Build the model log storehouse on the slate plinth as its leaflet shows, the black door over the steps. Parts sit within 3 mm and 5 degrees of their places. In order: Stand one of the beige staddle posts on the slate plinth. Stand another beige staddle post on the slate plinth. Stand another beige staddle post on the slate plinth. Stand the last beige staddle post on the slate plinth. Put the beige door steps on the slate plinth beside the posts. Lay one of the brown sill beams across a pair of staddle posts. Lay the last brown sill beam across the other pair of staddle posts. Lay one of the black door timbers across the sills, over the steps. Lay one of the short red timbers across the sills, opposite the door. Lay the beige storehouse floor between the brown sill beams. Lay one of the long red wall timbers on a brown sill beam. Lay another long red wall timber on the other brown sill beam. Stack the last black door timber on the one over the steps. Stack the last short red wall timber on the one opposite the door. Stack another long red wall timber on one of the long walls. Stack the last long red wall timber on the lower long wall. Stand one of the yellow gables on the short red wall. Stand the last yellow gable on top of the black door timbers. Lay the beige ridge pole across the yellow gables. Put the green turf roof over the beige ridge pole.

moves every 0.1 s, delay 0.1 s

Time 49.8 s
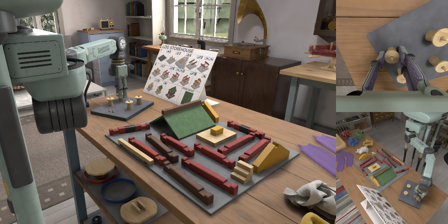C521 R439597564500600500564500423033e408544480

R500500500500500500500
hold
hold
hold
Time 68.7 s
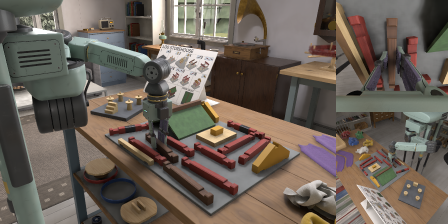C521 R491604448500600500586500552019e407528477

R500490500e498500499
R500482500
R500479500
R500480500
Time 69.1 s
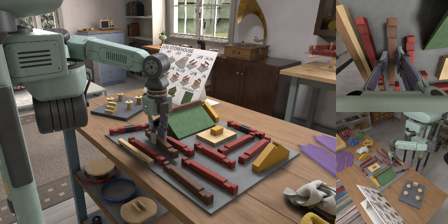C521 R491598448500600500586500552019e406527476

R500486500
R500492500
R500495500
hold
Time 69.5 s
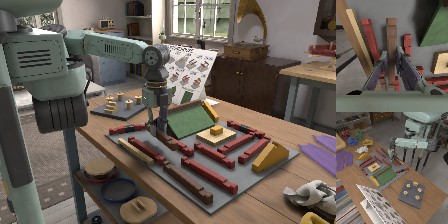C521 R491593448500600500586500552019e405524475

hold
R501500500
hold
hold
R497499508500502500500
